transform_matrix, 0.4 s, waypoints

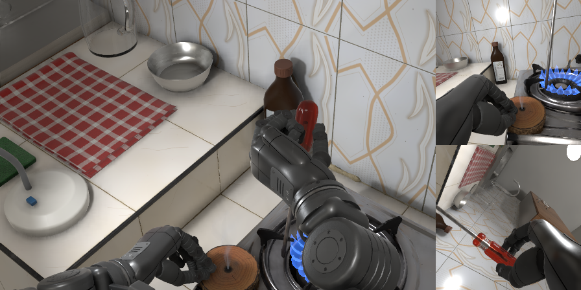R 781 59 288, 98 22 -4, -21 98 1, 17, tips 18 30 124, 24 63 125, 6 62 125, -10 43 56, -22 41 51. L 690 167 31, 49 -42 -76, -87 -32 -38, 0, tips 14 -42 123, 22 -51 126, 4 -50 125, -13 -51 122, -28 -53 109. Base. Camera 250 -223 812, 58 45 -67, 57 -82 -6
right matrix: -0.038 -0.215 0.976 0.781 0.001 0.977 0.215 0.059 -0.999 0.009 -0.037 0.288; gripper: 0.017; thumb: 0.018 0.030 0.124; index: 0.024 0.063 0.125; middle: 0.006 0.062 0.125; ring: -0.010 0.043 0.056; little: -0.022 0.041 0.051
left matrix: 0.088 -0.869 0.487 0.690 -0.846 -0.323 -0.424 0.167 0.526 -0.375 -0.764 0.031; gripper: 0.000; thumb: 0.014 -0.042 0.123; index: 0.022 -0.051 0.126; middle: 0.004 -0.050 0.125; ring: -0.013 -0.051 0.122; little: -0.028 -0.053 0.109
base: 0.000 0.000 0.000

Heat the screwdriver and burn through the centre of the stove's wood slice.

right matrix: -0.038 -0.207 0.978 0.787 0.001 0.978 0.207 0.053 -0.999 0.009 -0.037 0.272; gripper: 0.002; thumb: 0.017 0.055 0.115; index: 0.022 0.050 0.121; middle: 0.006 0.051 0.121
left matrix: 0.091 -0.871 0.482 0.689 -0.846 -0.323 -0.424 0.167 0.526 -0.369 -0.766 0.027; thumb: 0.014 -0.044 0.123; index: 0.022 -0.049 0.125
